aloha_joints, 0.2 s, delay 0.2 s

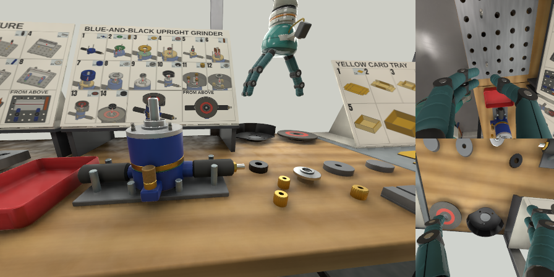R joints 118 64 -76 79 102 -98 -56, 585 -232 159, -1 0 -100, -13 99 0, 126, tips 0 -81 143, 12 80 143, -12 80 144. L joints 114 118 -74 113 -69 99 14, 372 452 195, 0 0 -100, 98 -17 0, 19, tips 0 19 145, 12 -18 146, -12 -18 147. Torso joints 394. Base. Head -6 16. Camera 190 -10 147, 96 -10 -27, -11 -99 0
[1.992, 2.058, -1.288, 1.975, -1.202, 1.722, 0.237, 0.15, 0.000, 0.019, 0.145, 0.012, -0.018, 0.146, -0.012, -0.018, 0.147, 2.058, 1.122, -1.321, 1.374, 1.778, -1.702, -0.979, 1.00, 0.000, -0.081, 0.143, 0.012, 0.080, 0.143, -0.012, 0.080, 0.144, 0.394, 0.000, 0.000, 0.000, -0.107, 0.276]

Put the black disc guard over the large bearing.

[1.985, 2.056, -1.296, 1.978, -1.204, 1.713, 0.238, 0.15, 0.000, 0.020, 0.145, 0.012, -0.019, 0.146, -0.012, -0.018, 0.147, 2.033, 0.880, -1.371, 0.878, 1.704, -1.658, -1.141, 1.00, 0.000, -0.081, 0.143, 0.012, 0.080, 0.143, -0.012, 0.080, 0.144, 0.397, 0.000, 0.000, 0.000, -0.108, 0.276]
